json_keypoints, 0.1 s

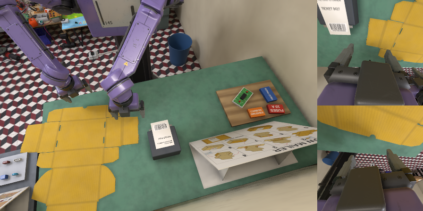R 422 -222 75, -18 -2 -98, 43 -90 -6, 94. L 581 31 155, 0 0 -100, 0 -100 0, 94. Camera 873 140 779, -46 1 -89, 6 100 -2
{"right": {"points": [443.2, -219.6, 192.9, 397.0, -170.7, 78.3, 446.2, -273.4, 71.4]}, "left": {"points": [581.2, 31.1, 274.8, 581.3, -26.0, 154.9, 581.4, 88.0, 154.8]}}

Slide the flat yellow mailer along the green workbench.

{"right": {"points": [482.2, -220.0, 195.0, 461.4, -162.2, 77.2, 506.8, -266.7, 73.0]}, "left": {"points": [581.1, 31.0, 275.3, 581.1, -26.1, 155.3, 581.2, 87.9, 155.2]}}
